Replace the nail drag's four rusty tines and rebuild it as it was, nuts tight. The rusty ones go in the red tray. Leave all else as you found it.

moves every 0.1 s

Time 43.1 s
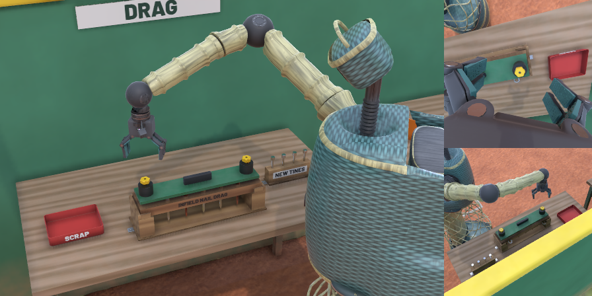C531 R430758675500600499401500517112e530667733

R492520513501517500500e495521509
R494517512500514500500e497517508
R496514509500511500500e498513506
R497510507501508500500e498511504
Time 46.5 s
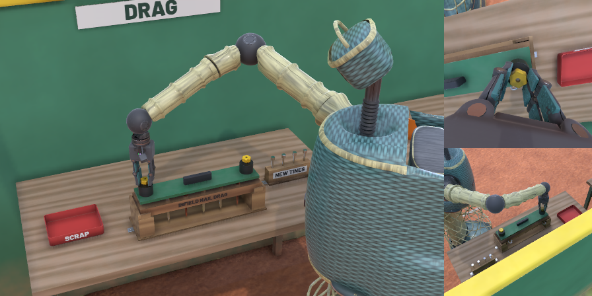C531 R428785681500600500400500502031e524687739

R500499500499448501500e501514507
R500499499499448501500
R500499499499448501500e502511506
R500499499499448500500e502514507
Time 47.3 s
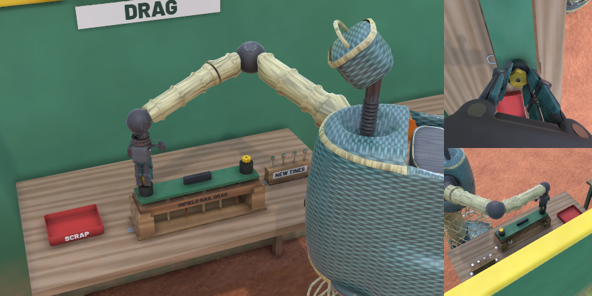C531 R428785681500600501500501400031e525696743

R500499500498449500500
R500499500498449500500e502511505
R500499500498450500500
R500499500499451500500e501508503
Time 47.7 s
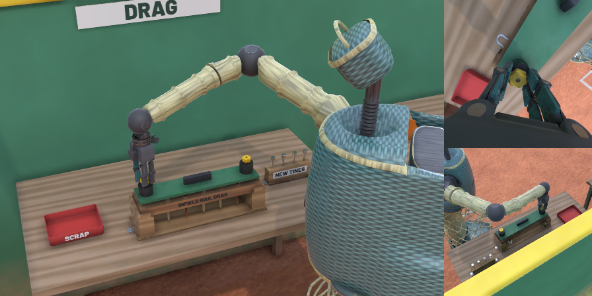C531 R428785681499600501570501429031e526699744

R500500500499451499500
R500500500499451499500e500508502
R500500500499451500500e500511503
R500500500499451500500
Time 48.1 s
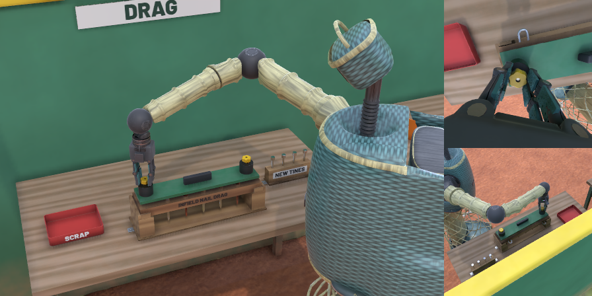C531 R428785681499600500600501496031e526703746

R500500500500450500500e500505501
R500500500500450500500e499508501
R500500500500451500500
R500500500500451500500e500505501
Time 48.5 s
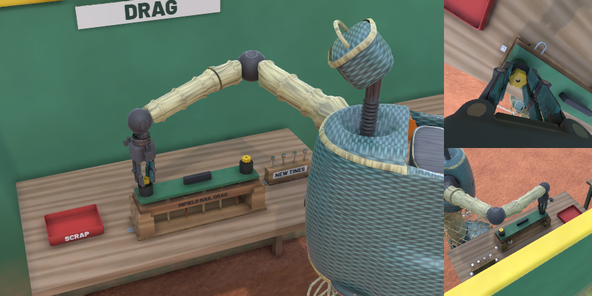C531 R428785681500600500575500566031e526705746

R500500500499450500500
R500500500499451500500e501506502
R499500500499451500500
R499500500499458500512e500506501
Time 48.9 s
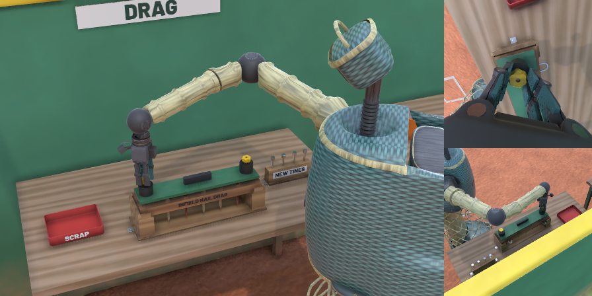C531 R428785681500600501509499600031e526707746

R499500500499493500500
R500500499500530500500e500499500
R501499499500546500500
R501500499500549500500e500495499
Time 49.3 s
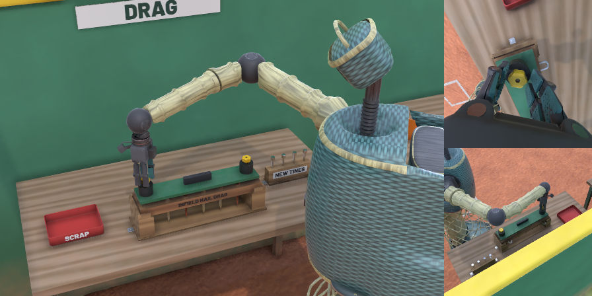C531 R428785682500600500533500594043e526707747

R500500499500549500500e500496499
R500500499500549500500e500495499
R500499500500549500500e500494499
R500499499501549499500e499495498
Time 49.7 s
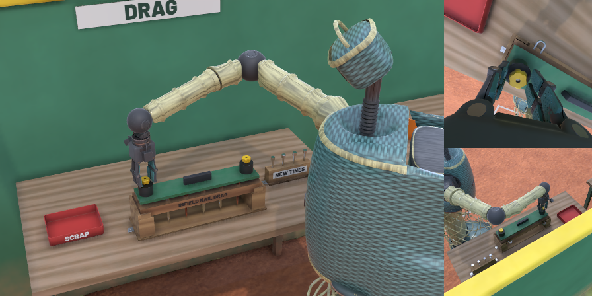C531 R428785682500600500589500546043e526705746

R500500499501549499500
R500500499500550500500e499495498
R500499500500550500500
R501500501500549500500e499494498
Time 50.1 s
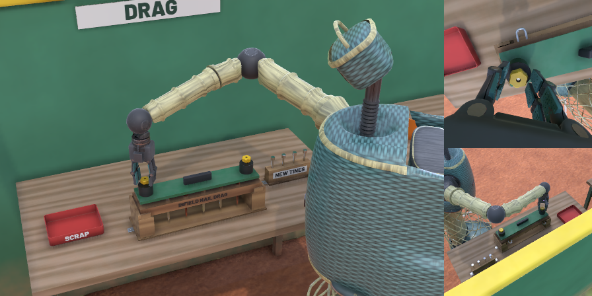C531 R428785681500600500596500472043e526702745

R500499500501549500500e499495498
R500500499501549499500
R500500499500549500500e499493497
R500499499500549500500
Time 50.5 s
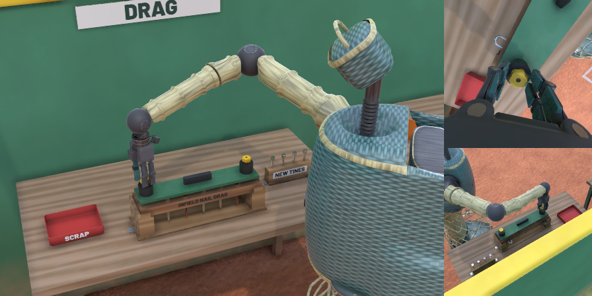C531 R428785681500600500550500414043e526699744

R501500500500549500500e500493498
R500499500500550500500e499494498
R500500500500551499500e499493497
R500499499501551499500e499491496
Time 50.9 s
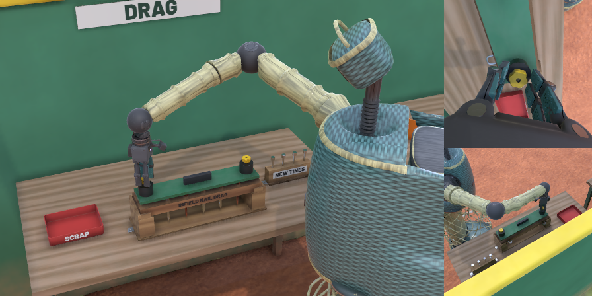C531 R428785682500600500476500403043e525695743

R500499499501551500500
R500500500501552500500e500489496
R500500500500552500500e500492497
R500500500500552500500e500490496
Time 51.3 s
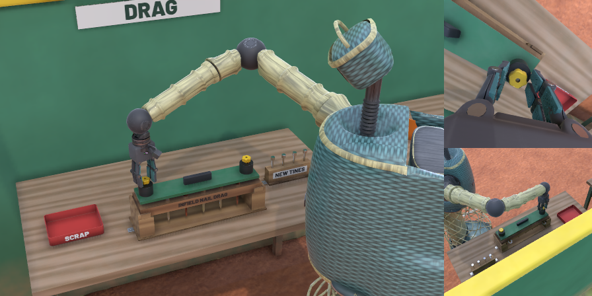C531 R428785681500600500414500449043e525691741

R500500499500552500500e498478489
R501500498500552499500e495459476
R500498499501551499500
R500497500501547500460e497470480
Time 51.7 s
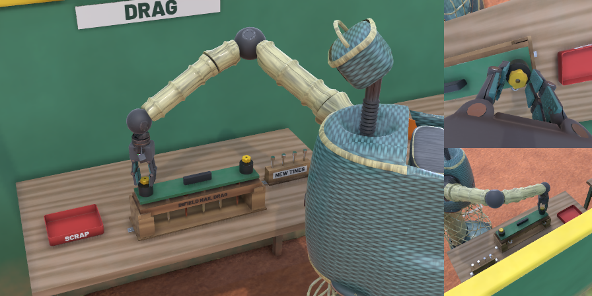C531 R428785681500600500403500525043e523678733

R500500501500512500460
R500500501500471500460
R500501500500452500490e502514510
R500501500499448500490
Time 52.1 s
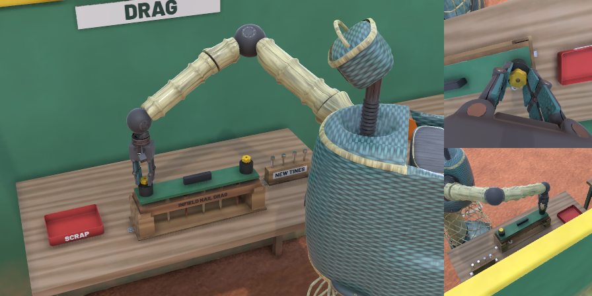C531 R428785681500600500400500505032e523677733

R500501500499447500490e502518512
R500501500499447501500
R500501500499447501500e503516511
R500501500499447501500e503517511
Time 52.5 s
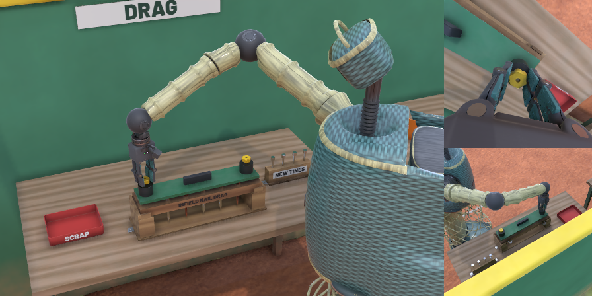C531 R428785681500600501427501432032e524683737

R500501500499447500500e503516510
R500501500499447500500
R500501500498447500500e502514508
R500501500498447500500e502517509
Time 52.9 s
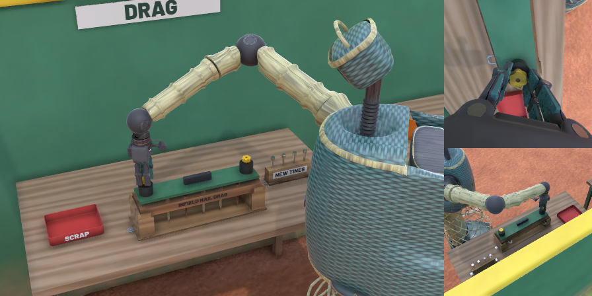C531 R428785681500600501498501400032e525688739

R500501500498447500500
R500501500498448500500e502514507
R500501500499448499500e501516507
R500501500499447499500
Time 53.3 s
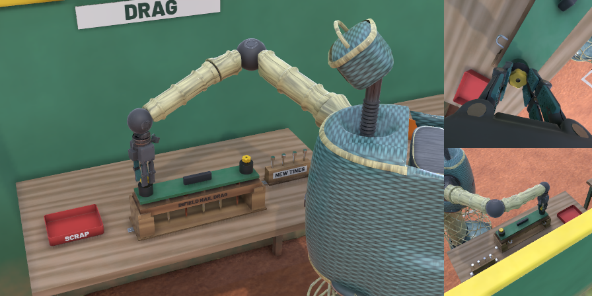C531 R428785681499600501569501428032e525693742

R500501500499447499500e500512504
R500501500499447499500
R500501500499448499500e500512504
R500501500499449499500
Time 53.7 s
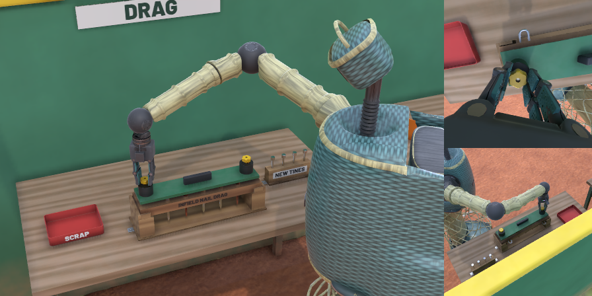C531 R428785681499600500600501499032e526697744

R500501500500449499500e499510502
R500501499500450499500
R500501499500450500500e500509502
R500501500500451500500
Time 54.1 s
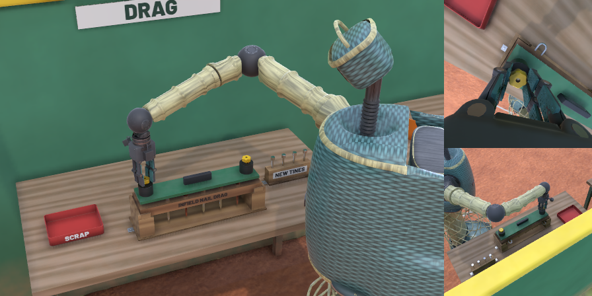C531 R428785681500600500572500569032e526701745

R500501500500451500500e500508502
R500501500500450500500
R500501500500450500500e500508502
R500501500500457500512
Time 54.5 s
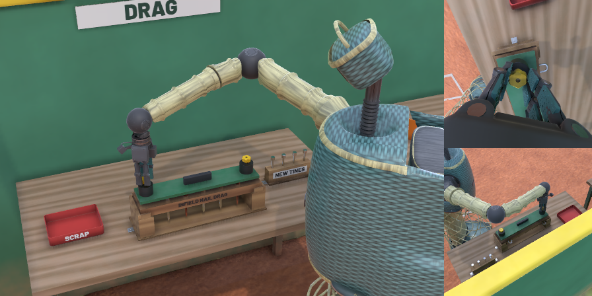C531 R428785681500600500505500600032e526703746

R500501500499476500500
hold
R500500499500499500500
hold
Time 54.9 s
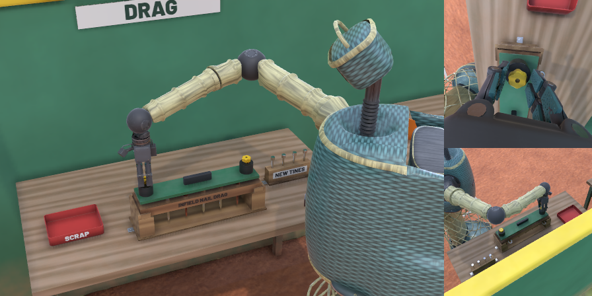C531 R428785682500600500483500599044e526704746

hold
hold
R500500500500522500500e501500501
R500500500500544500500e500499500
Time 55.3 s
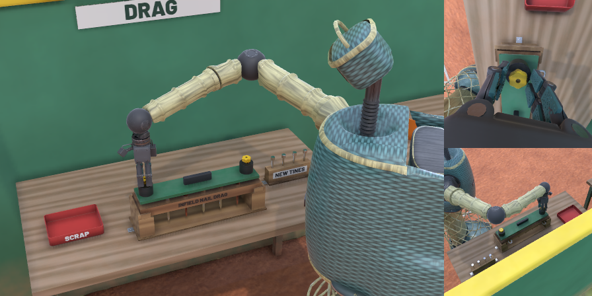C531 R428785681500600500497500600044e526704746

R500500500501551500500
R500499499501551500500e500493498
R500499499500551500500
R500500500500551500500e499495498
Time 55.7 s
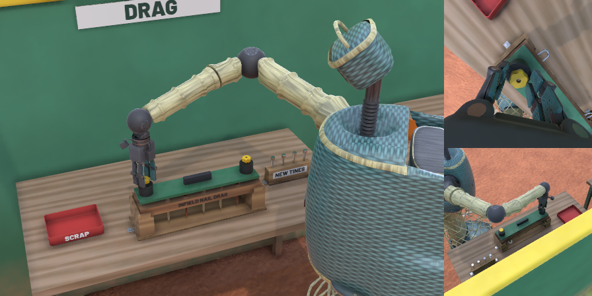C531 R428785681500600500568500573044e526701745

R500499500500551499500
R501500500500551499500e499492497
R500499500501551500500e500493498
R500500500501551500500
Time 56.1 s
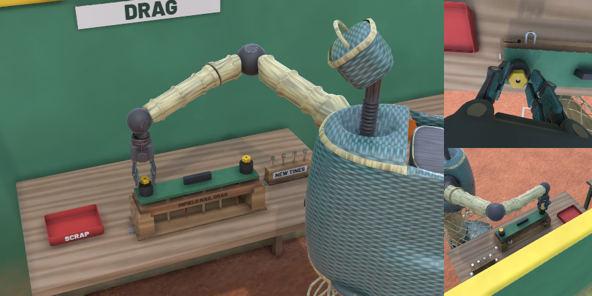C531 R428785681500600500600500503044e526698744

R500500499500551500500e499492497
R500499499500551500500
R500499499500551499500e499492496
R500499499501551499500
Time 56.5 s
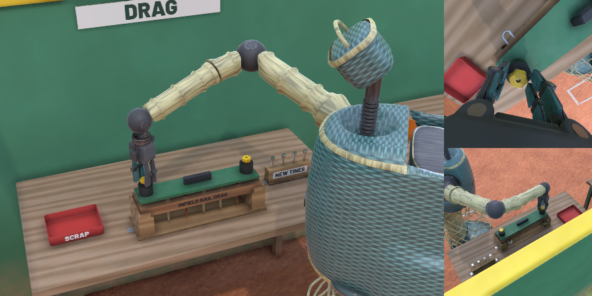C531 R428785681500600500573500432044e525694742

R500501500501552499500e499491496
R500499500500552500500
R501500500500551500500e500490496
R500499499501551500500e499491495
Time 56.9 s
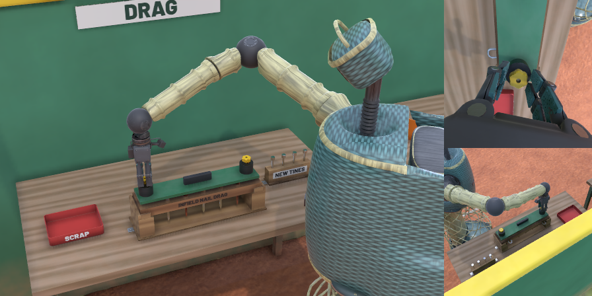C531 R428785682500600500503500400044e525689740

R500499499501551500500
R500500500500551500500e499488494
R500500500500551500500e499491495
R501500500500551499500
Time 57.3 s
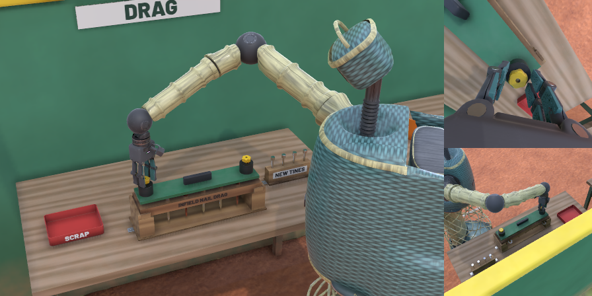C531 R428785681500600500431500427044e524684738

R500499499500551499500e498487492
R500499499501551500500
R500500500501551500500e499486491
R500499500500551500500
